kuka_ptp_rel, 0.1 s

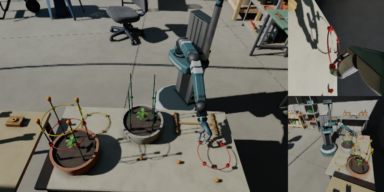R joints -69 72 52 -1 -47, 365 770 714, 57 27 -78, -26 96 14, 6, tips 13 32 124, 15 63 125, 7 44 64. Torso joints 485. Base. Camera 1054 1278 1911, -31 -63 -71, -90 43 2

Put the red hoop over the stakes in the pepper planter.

PTP_REL {A1 0.01, A2 -0.07, A3 0.04, A4 0.03, A5 -0.01}
GRIP(0.0)
